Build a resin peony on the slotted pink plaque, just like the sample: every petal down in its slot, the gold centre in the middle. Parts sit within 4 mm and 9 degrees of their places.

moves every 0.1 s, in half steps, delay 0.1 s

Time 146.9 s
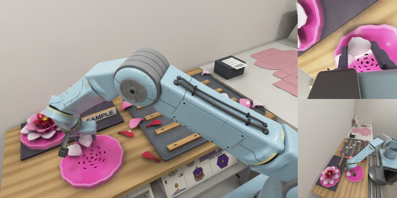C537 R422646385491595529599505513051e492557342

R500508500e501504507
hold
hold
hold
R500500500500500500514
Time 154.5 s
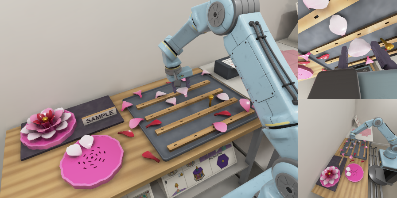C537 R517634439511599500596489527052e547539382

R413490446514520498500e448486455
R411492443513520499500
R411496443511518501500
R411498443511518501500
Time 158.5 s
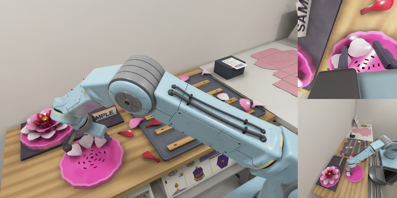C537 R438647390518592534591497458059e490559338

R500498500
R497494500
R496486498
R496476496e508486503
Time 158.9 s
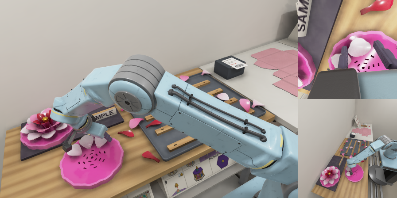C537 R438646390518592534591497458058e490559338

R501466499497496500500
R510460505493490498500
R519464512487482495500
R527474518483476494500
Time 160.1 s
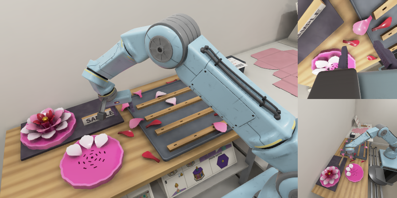C537 R463633410515598511598484509058e514544363

R580500567483472499500
R579500566484472501500
R579502566483472502500
R578506564480470502500
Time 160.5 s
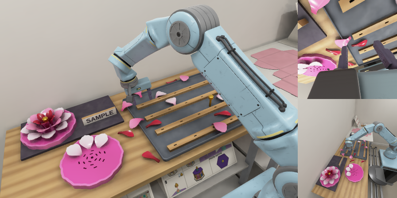C537 R478633423513599502595487529058e523543372

R575508562481468503500
R570508556483470505500
R563510548483470505500
R552512539483470505500
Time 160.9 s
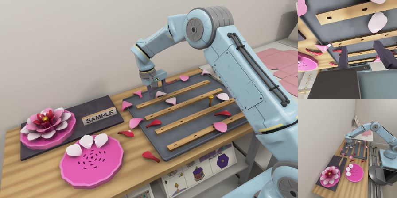C537 R495634436512599491586495552058e534547384

R542514532484472506500
R534514523487476506500
R526518514490482504500
R521524508491488502500
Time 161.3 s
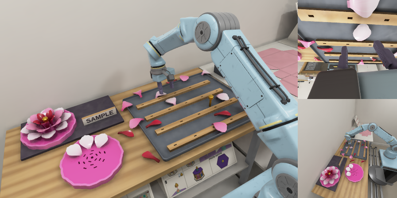C537 R505638443510598481573506568058e541553392

R515524505496494501500
R508518503
R501508499
hold
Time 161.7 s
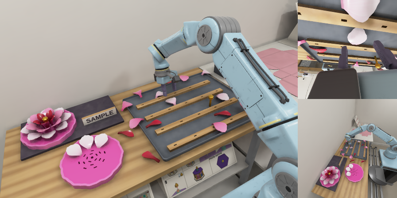C537 R508642444510597478569509572058e543557394

hold
hold
R500516497
R502532496499500499500
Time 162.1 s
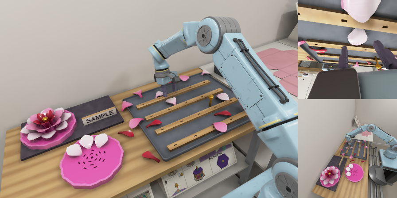C537 R508643444510597478569509572058e543557394

R503536494
R503530494
R503522494
R503518497
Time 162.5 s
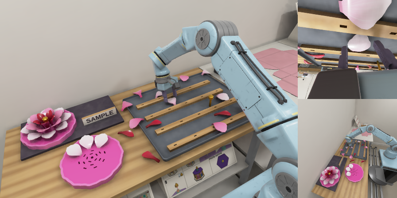C537 R509650443511597478569509572058e543560396

R503512497
hold
hold
hold
R500500500500500500485
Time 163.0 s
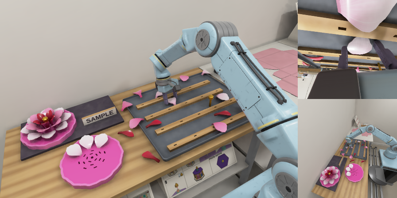C537 R509652442511597478569509572058e543560396

hold
hold
hold
hold
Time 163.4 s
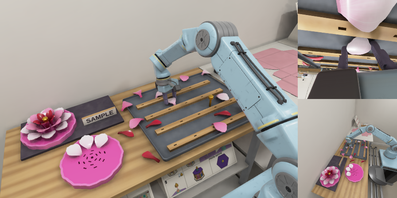C537 R509652442511597478569509572051e543560396

hold
R500494500500500500490
R500482500
R500464500
R500446500
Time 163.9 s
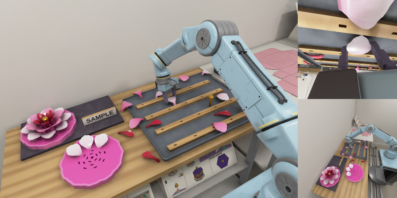C537 R509649442511597478569509572051e543559396

R500450500e512478492
R500476500e509492498
hold
hold
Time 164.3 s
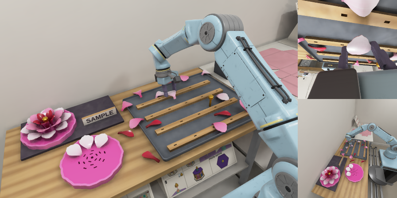C537 R509641442511597478569509572051e545555394

hold
R496488496499496501500
R491474490498492504500
R482472484500484508500
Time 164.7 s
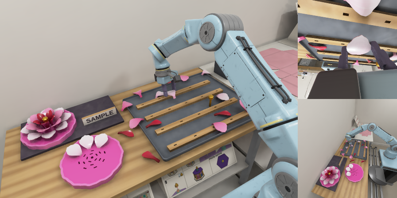C537 R508639441510597477566510574051e545553393

R476478476499476511500
R466484466499470514500
R458486457501468516500
R447486445502468517500
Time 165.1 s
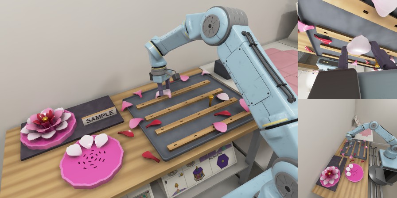C537 R501635434505598479548516586051e546548390

R438490435502466517500
R431492427501466516500
R426494422502468514500
R424496420502470514500
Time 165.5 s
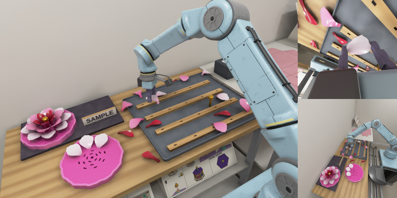C537 R488633421499598480526519595051e544544386

R424498420502472514500
R423500421504472513500
R423498419504472513500
R423500419504474513500
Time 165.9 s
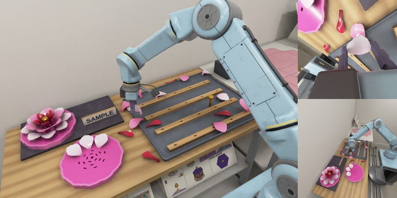C537 R471633404493598482502518598051e538542381

R424504420504474513500
R424506420505472512500
R424504420506472513500e460510480
R423506419506472513500e458512481
